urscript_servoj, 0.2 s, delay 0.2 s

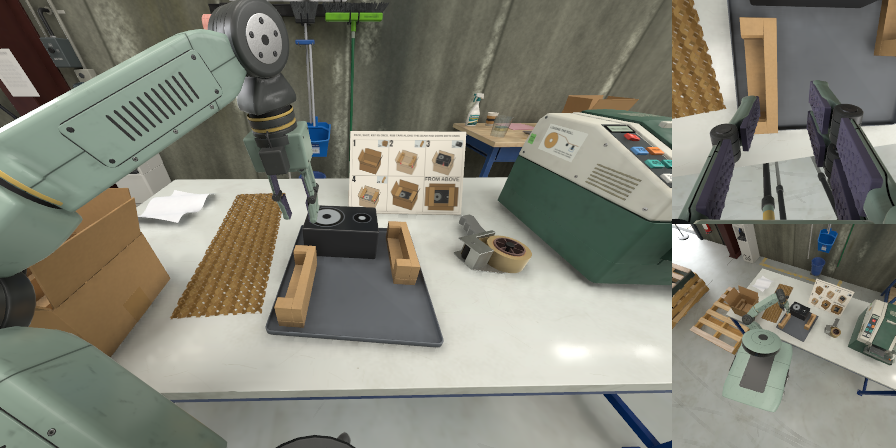R joints -63 117 53 103 52 104 -41, 610 -26 240, 10 -15 -98, -29 -95 11, 40. Torso joints 610. Base. Head -12 35. Camera 242 -18 457, 80 -17 -57, -21 -98 0
servoj([-1.1082, 2.0482, 0.9296, 1.8000, 0.9057, 1.8149, -0.7167])
rq_move(170)
set_torso([0.610])
set_base([0.000, 0.000, 0.0000])
set_head([-0.2082, 0.6099])

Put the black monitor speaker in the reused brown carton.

servoj([-1.0891, 2.0048, 1.0889, 1.9489, 0.9760, 1.7598, -0.7571])
set_base([0.000, 0.000, 0.0001])
set_head([-0.2093, 0.6099])
